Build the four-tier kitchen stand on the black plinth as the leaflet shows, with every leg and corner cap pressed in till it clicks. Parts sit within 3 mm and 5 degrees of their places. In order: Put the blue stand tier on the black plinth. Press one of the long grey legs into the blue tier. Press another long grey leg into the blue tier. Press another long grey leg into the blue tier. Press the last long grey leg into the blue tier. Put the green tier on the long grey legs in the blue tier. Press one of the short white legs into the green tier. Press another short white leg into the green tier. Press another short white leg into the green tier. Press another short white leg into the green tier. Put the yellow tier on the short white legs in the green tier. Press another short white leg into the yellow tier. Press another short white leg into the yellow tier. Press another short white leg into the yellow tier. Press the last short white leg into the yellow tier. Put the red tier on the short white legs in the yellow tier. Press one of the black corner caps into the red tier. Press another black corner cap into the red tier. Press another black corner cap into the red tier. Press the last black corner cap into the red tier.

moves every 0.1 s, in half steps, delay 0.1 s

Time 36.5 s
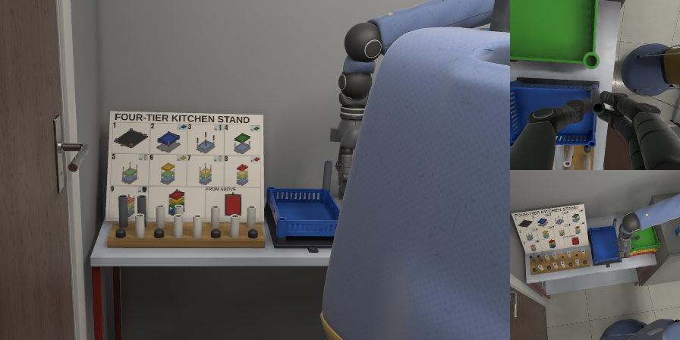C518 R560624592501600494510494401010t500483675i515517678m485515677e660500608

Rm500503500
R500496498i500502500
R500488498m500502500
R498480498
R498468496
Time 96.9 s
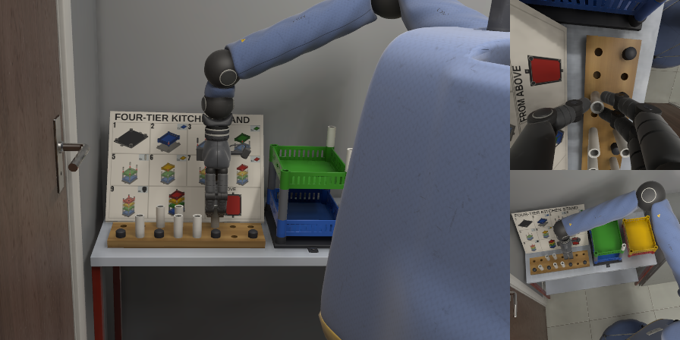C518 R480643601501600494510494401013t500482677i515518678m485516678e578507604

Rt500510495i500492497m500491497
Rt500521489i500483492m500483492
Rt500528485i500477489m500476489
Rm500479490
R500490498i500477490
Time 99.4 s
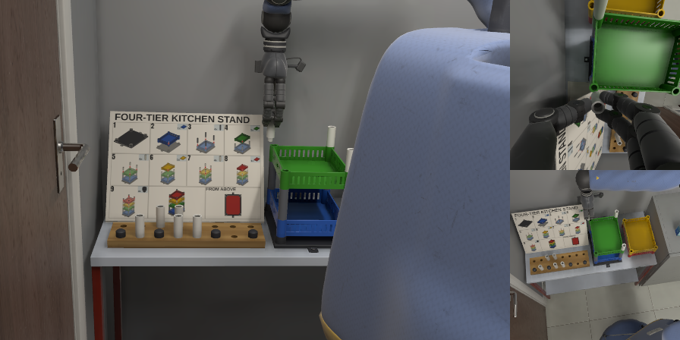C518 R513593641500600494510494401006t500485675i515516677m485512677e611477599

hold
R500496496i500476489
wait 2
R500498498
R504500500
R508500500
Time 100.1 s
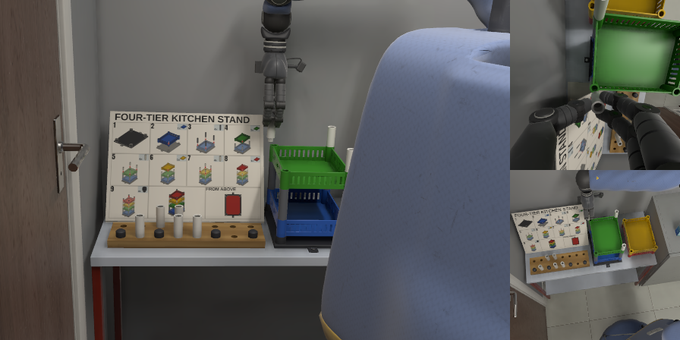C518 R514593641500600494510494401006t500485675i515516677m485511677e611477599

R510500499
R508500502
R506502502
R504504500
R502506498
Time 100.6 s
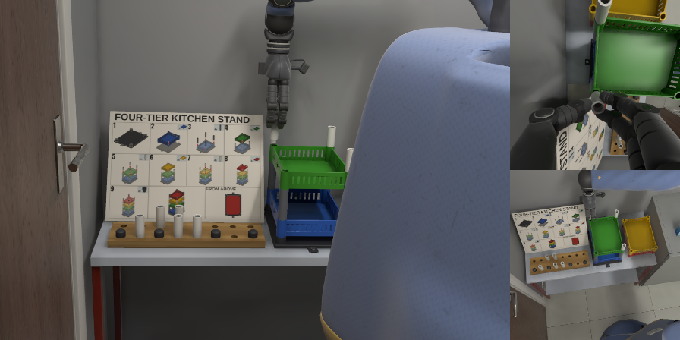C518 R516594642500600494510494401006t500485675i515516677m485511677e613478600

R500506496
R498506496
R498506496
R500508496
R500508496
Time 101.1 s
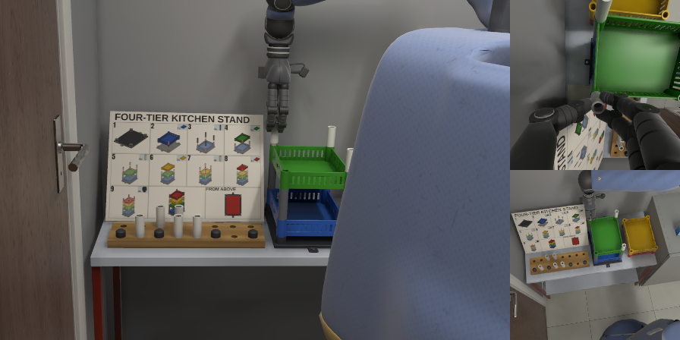C518 R516597642501600494510494401006t500485675i515516677m485512677e613479601

R500506496m500483493
R500506496e501526516
R500508496e503532520
R500512498e501528516
R500514498
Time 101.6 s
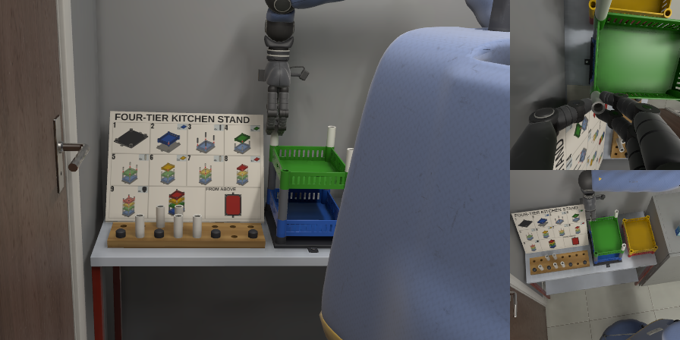C518 R516599642500600494510494401006t500485675i515516677m485512677e614482603

R500516496
hold
R500514496i500478491m500480491
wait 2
R500504496t500513494i500488496m500490496
R500498496t500499500i500499500m500500501
R500496496t500499500i500501500m500502500
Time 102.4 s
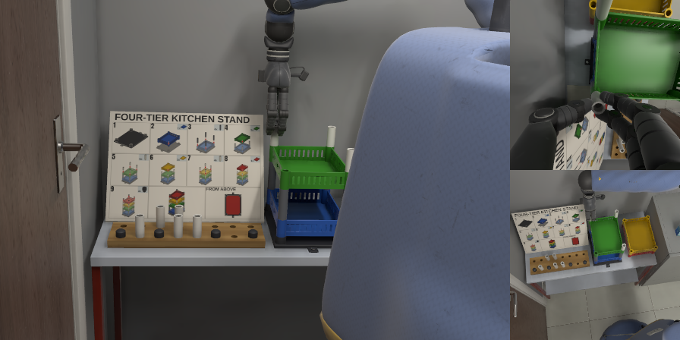C518 R516599642501600494510494401006t500486675i515517677m485511677e614484604

Rt500498500i500502500m500503500
Rt500497500i500503500m500504500
Rt500497500i500503500m500504500
Rt500497500i500503500m500504500
R500496496t500499500m500503500
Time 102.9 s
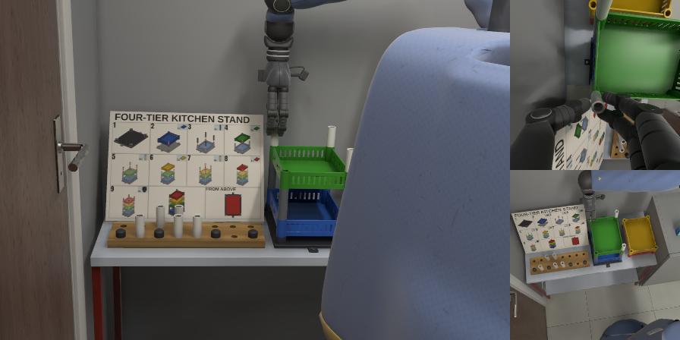C518 R516599642501600494510494401014t500481675i515521678m485515677e614483603

R500490496i500499500
R500480498m500502500
R498466498t500498501i500499500m500504500
R498454494t500497501i500501500
R489446485m500503501
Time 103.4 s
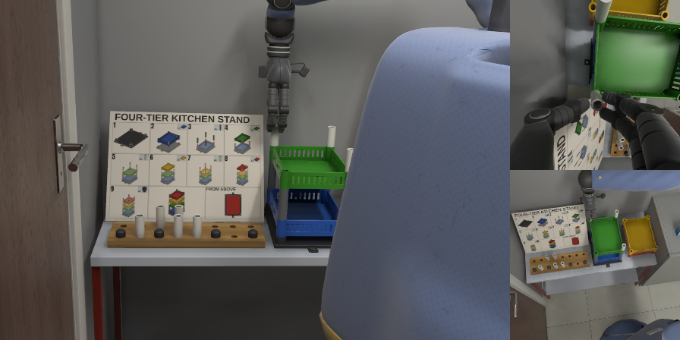C518 R516595642500600494510494401018t500480675i515521678m485519677e614482603

R478446471t500498501
R455466442e467484486
R433496418e453496491
R425530408e446518501
R429554410e444534509
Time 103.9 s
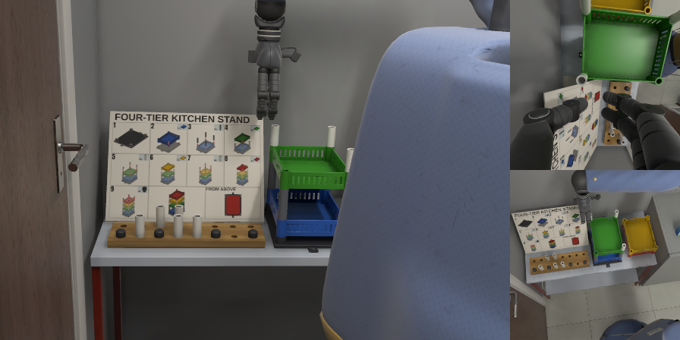C518 R507586630500600495510495401023t500476677i515522678m485522678e609476599

R433570416e445542511
R435576417e441548511
R438578419e439552511
R435578417e436554509
R438578419e432556506
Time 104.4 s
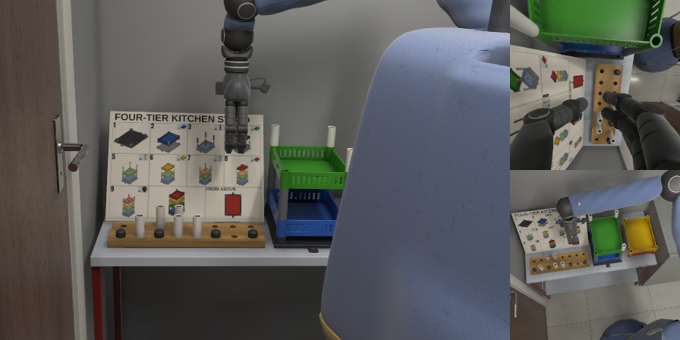C518 R489605608501600495510494401023t500476677i515522678m485522678e593486600

R440578423e432556502
R446572431e438554499
R455566440e446550499
R466556456e458544498
R476546469e468538500
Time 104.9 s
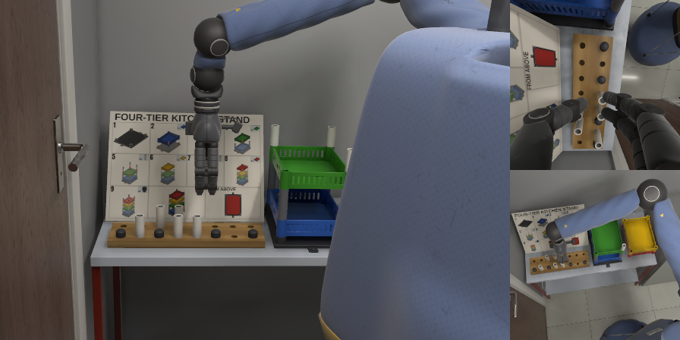C518 R473625590501600494510494401023t500476677i515522678m485522678e575499600

R487532481e482528503
R495520490
R500510496
hold
R498496498
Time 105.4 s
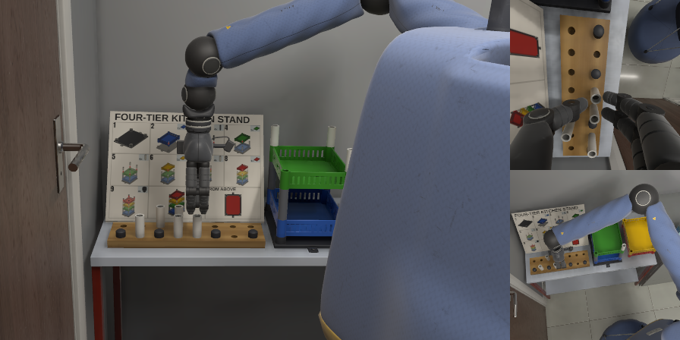C518 R470634585501600494510494401023t500476677i515522678m485522678e570505600

hold
hold
R500498498
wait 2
R500508498
R502518500
R502526500
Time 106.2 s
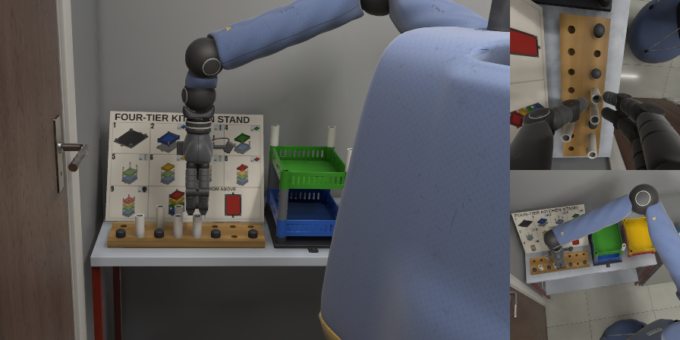C518 R470635585501600494510494401023t500476677i515522678m485522678e570505600

R500530498t500505500i500497500m500495500
R500528496i500496500
R500520498t500505500m500495500
R500510498t500505500i500496500m500494500
R500504496t500505500i500496500m500495500
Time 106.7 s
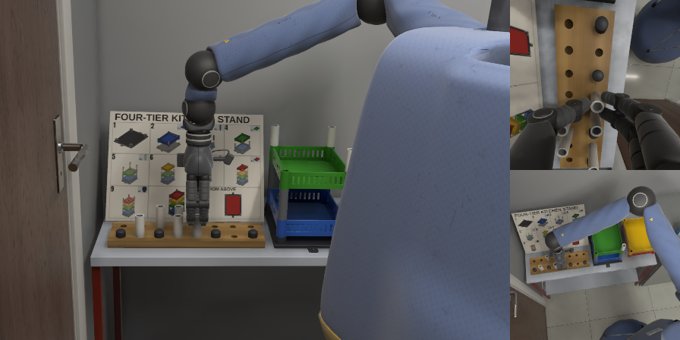C518 R470642586501600494510494401014t500482677i515519678m485517678e569510601

R500502496t500501499i500501500m500499499
Rt500511495i500492497m500491496
Rt500522489i500484493m500483492
Rt500529484i500477490m500477489
R500498498
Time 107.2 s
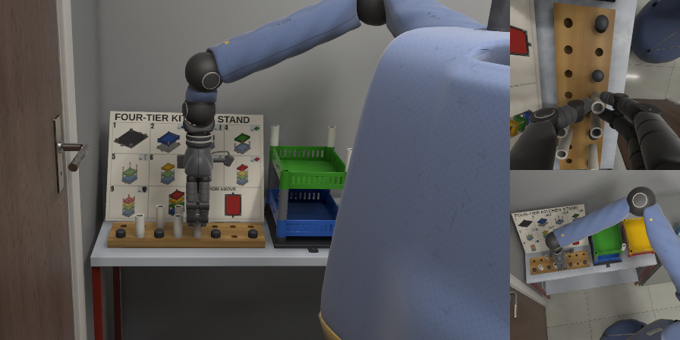C518 R470643586500600494510494401008t500485676i515517677m485515677e569511601

R500492498t500526486m500479491
R500484498m500480491
R498472498i500477490
R502462498e504478494
R516450499e520466497
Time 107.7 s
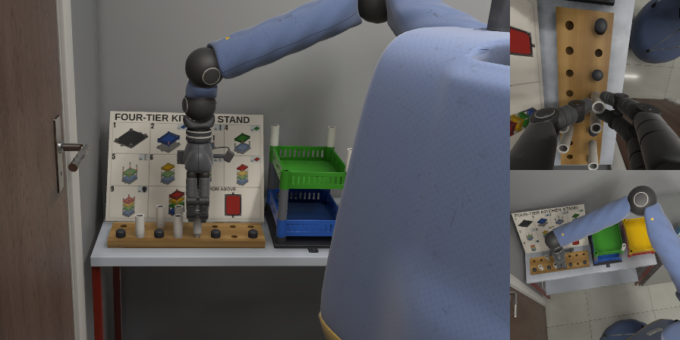C518 R470639586500600494510494401006t500486675i515517677m485512677e569509601

R534438498
R558422501
R578412502
R588408501e595440509
R592410501e596440503
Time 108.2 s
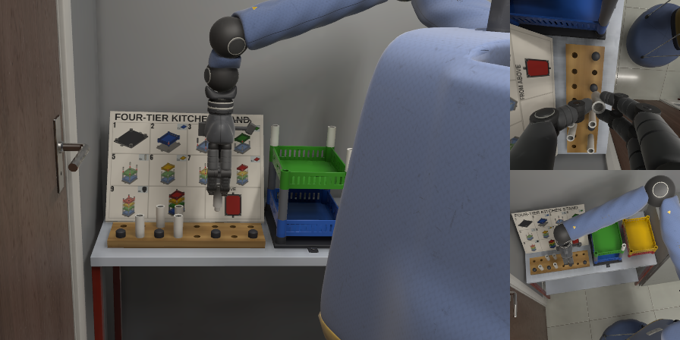C518 R484620586500600495510495401006t500486675i515517677m485512677e584496602

R592410501e598446501
R592412501m500482492e598450497
R586420501e592456495
R576430500e580466494
R562448499e566474492
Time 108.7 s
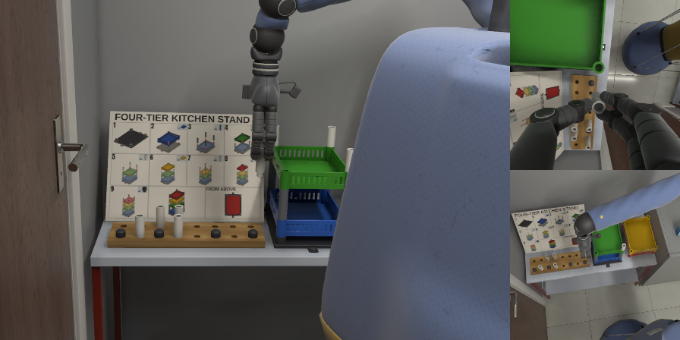C518 R509598587499600495510495401006t500486675i515517677m485512677e612481602

R550466499
R534486500
R518500499
R506504498
hold
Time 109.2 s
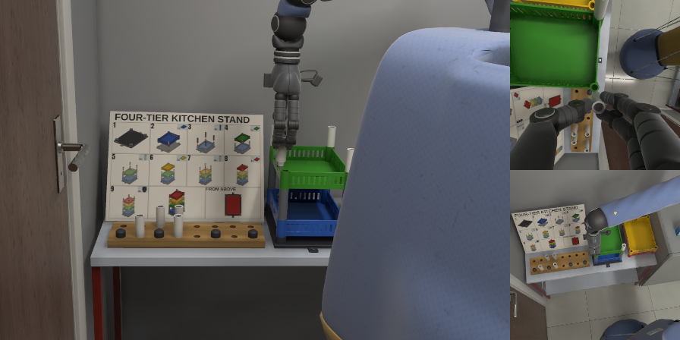C518 R519593587500600494510494401006t500486675i515517677m485512677e624477601

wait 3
Ri500476489
hold
hold
R502498498
R506500500
R508502502
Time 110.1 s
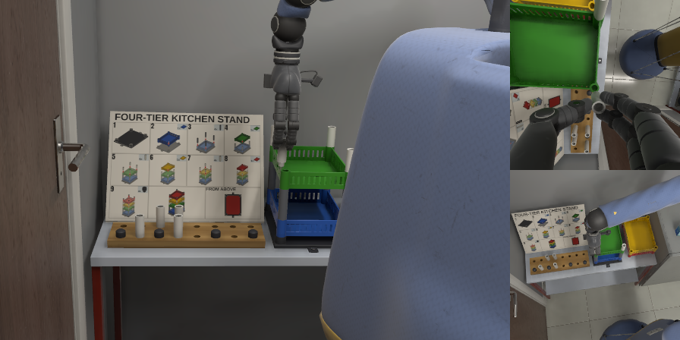C518 R519593587501600494510494401006t500486675i515517677m485512677e624477601

R508502502
R508502500
R508502500
R506502498
R502506498
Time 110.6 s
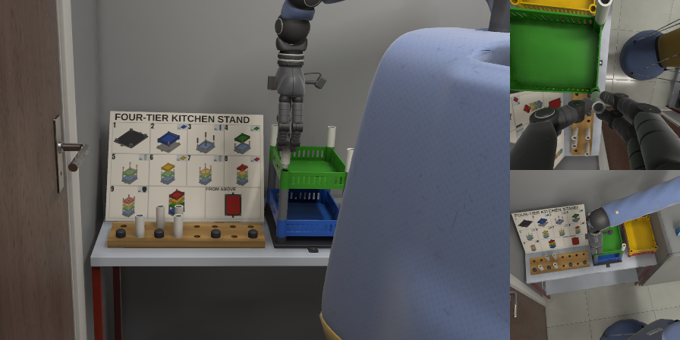C518 R522594588500600494510494401006t500486675i515517677m485512677e626478601

R500508498
R500508498
R500506496
R498508496
R498508498
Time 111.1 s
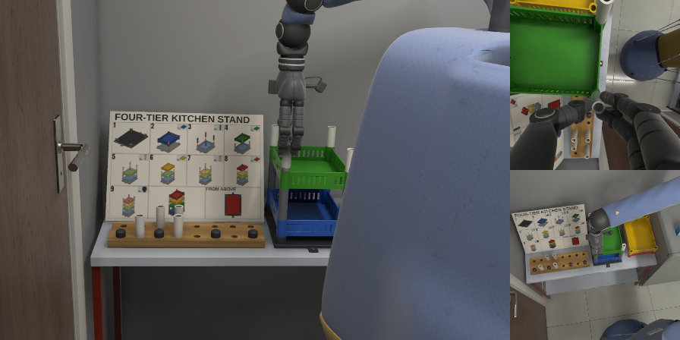C518 R522597588501600494510494401006t500486675i515517677m485512677e626480602

R498508498
R500508498
R500508498
R500512498
R500514496
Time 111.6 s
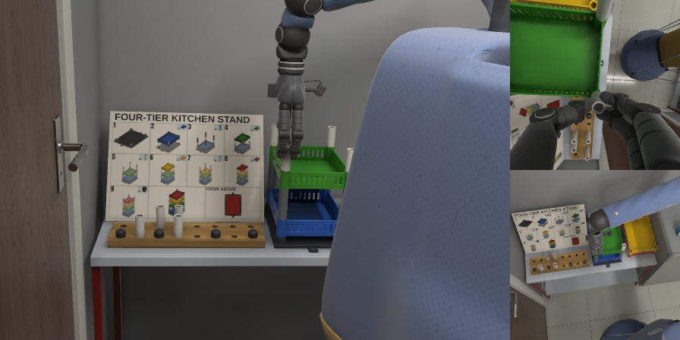C518 R522599588500600494510494401006t500486675i515517677m485512677e626481603

R500516496
Rt500524488i500475489m500483493
Rt500526486i500478491m500480491
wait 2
R502504498t500513494i500488496m500490496
R502498496t500499500i500499500m500500501e506498500
R502498496t500498500i500501500m500501500e504496498
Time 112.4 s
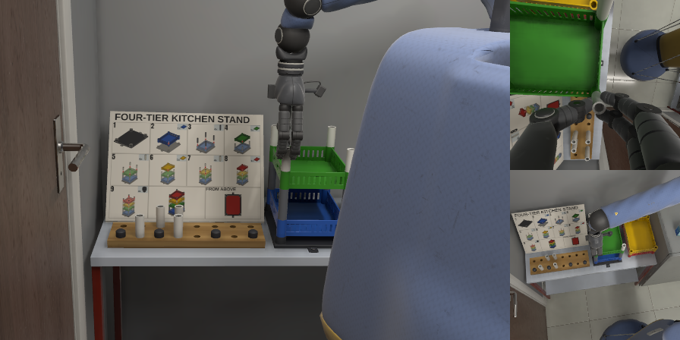C518 R522599589500600494510494401006t500487674i515518677m485512677e626481603

Rt500498500i500502500m500502500
Rt500497500i500503500m500504500
R502498498m500504500
Ri500502500m500504500
Rm500504500
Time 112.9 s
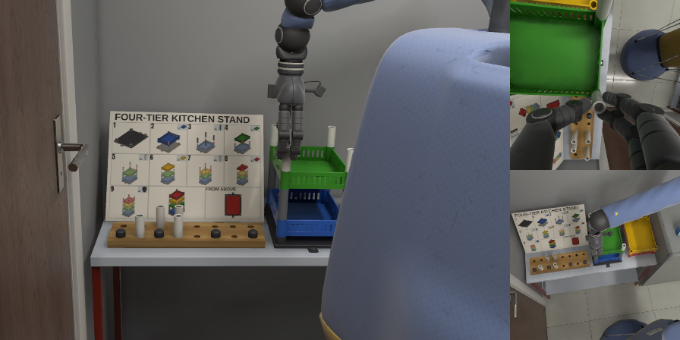C518 R522599588500600494510494401014t500482675i515522677m485515677e626480603

R500490496
R500480496i500499500
R500466498i500497500
R504458500500502500500t500495500i500502500m500506500
R525460509500508500500t500485501i500512500m500517500
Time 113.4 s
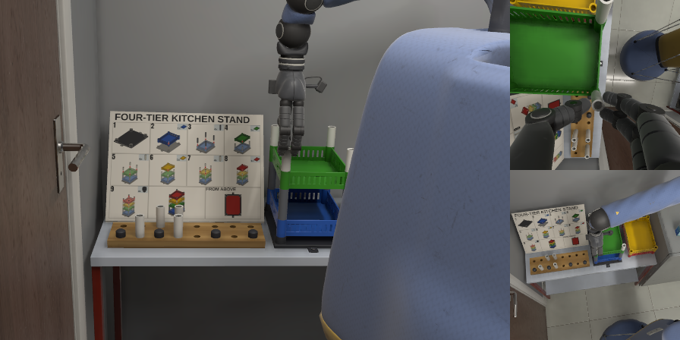C518 R522595588500600494510494401016t500481675i515522677m485519677e627479602

R549468521500516500500t500476502i500521501m500523501
R576478534502534500500t500472501i500526501m500526501e586504499
R592488539502550500500t500471501i500528501m500526501e600512499
R592494539502560498500t500472500i500528500m500527500e598502489
R586496535502564498500t500476500i500528499m500527500e585492479
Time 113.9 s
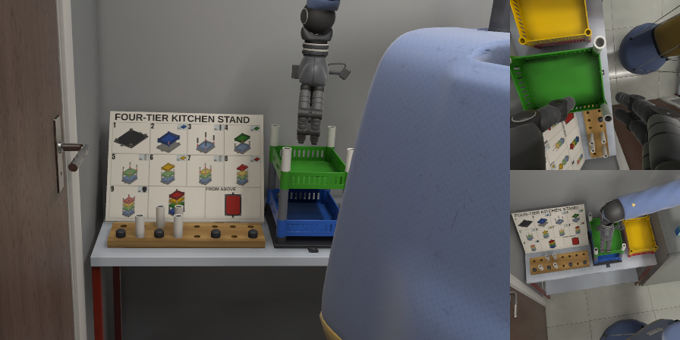C518 R537588595498600495486495401077t500450677i515549679m485549678e646478600

R578496532502564498500t500473499i500527499m500527499e577500484
R574498530502562496500t500474499i500527498m500523500e574516492
R574500532502562496500t500481498i500520497m500518498e570524494
R574504532504564496500t500490498m500512497e570528494
R576506532504564496500t500493497e568530494
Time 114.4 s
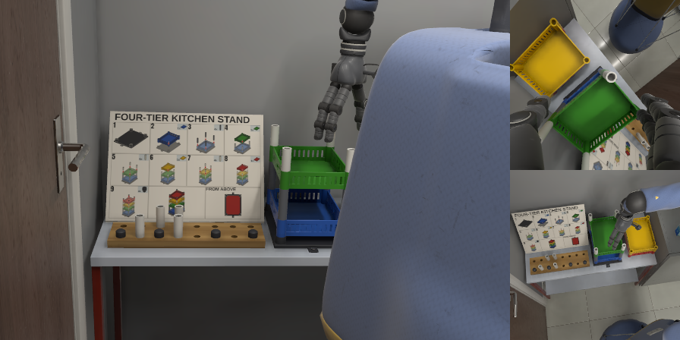C518 R559588605498600498432497426152t500409676i515592677m485589678e667480596

R578510530502562496500e568532492
R584520533502562496500t500498499e572538492
R586538537502560496500e572548494
R578568532502546498500e560560501
R563594523500528498500e546564507
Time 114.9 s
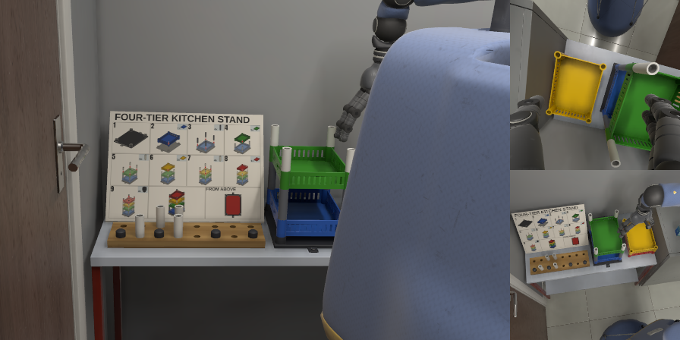C518 R582594615499600500403499477152t500403674i515595676m485595675e687489594

R545602514500512498500e529558512
R528596506502504498500
R516578499
R508560498e513548513
R506538498e511540509
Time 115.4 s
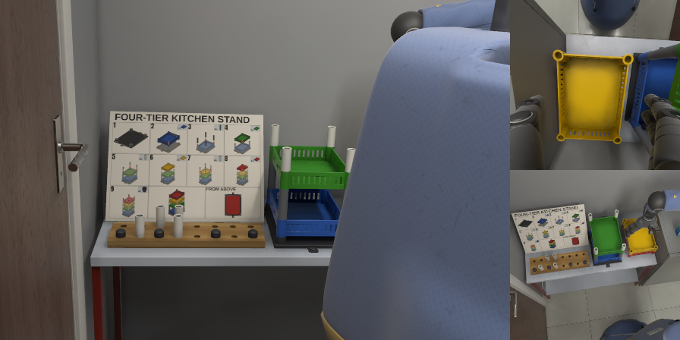C518 R593619619500600500400500491152t500403674i515595676m485595675e694503597

R504522498
R500508496
hold
hold
hold
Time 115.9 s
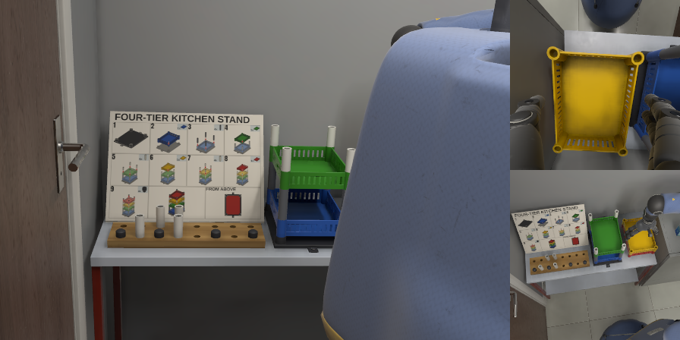C518 R594626619500600500400500490152t500403674i515595676m485595675e695508598

R500498498
hold
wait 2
R498506506
R499518516
R499530522
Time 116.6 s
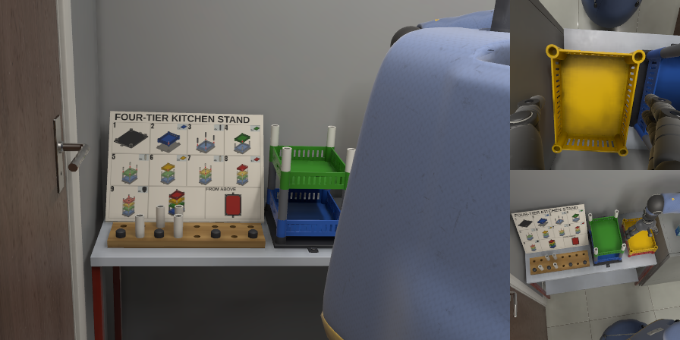C518 R594626620500600500400500490152t500403674i515595676m485595675e694509598

R499538524
R501536518
R501528510t500508503i500495502m500496502
R500514502t500515503i500487503m500488503e500508502
R500506498t500510502i500488502e500502500
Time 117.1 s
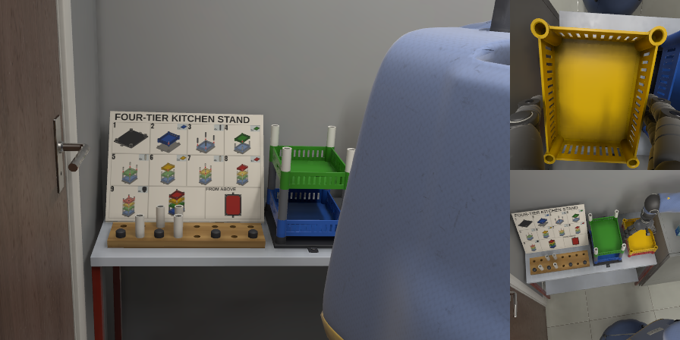C518 R594636625500600500400500490152t500405675i515593676m485594676e692514601

Rt500505503i500497501m500498501
Rt500518508i500489505m500489505
Rt500533511i500479508m500479508
Rt500537510i500474508m500475508
Rt500539509i500469509m500470509
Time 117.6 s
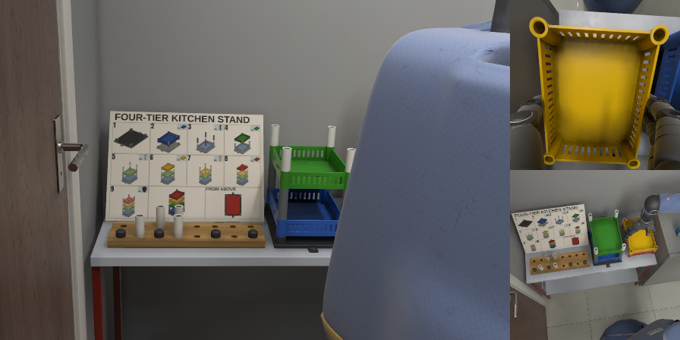C518 R594636625501600500400501490152t500407675i515591677m485592677e692513601

R498496496t500541508i500469508
R498488496
R498476498m500469508
R500460498
R500442496
R498426496e511472485
